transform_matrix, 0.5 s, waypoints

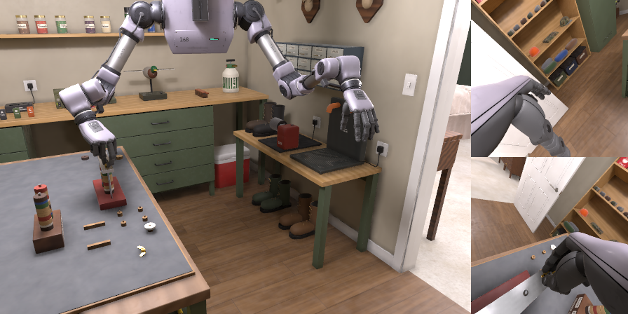R 469 -359 170, -1 0 -100, 72 70 0, 6, tips 13 34 124, 21 50 124, 5 59 126, -12 41 57, -27 39 53. L 592 425 253, 0 0 -100, -100 0 0, 96, tips 15 12 123, 26 -105 124, 5 -106 125, -16 -106 122, -40 -102 103. Base. Camera 1568 -179 584, -91 20 -36, 21 98 0
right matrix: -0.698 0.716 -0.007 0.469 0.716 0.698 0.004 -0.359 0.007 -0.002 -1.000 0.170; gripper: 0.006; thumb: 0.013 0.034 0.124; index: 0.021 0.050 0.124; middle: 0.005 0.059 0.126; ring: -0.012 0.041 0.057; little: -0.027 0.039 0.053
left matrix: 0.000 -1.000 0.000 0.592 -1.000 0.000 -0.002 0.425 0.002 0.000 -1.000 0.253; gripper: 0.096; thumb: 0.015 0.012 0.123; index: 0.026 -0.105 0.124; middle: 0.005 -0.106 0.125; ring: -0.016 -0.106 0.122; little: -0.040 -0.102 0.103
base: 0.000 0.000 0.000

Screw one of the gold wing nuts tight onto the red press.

right matrix: -0.602 0.799 0.002 0.470 0.799 0.602 0.002 -0.359 0.000 0.002 -1.000 0.170; gripper: 0.000; thumb: 0.019 0.049 0.120; index: 0.021 0.049 0.124; middle: 0.005 0.050 0.122; ring: -0.012 0.042 0.056; little: -0.027 0.040 0.051
left matrix: 0.000 -1.000 0.001 0.592 -1.000 0.000 -0.002 0.425 0.002 -0.001 -1.000 0.254
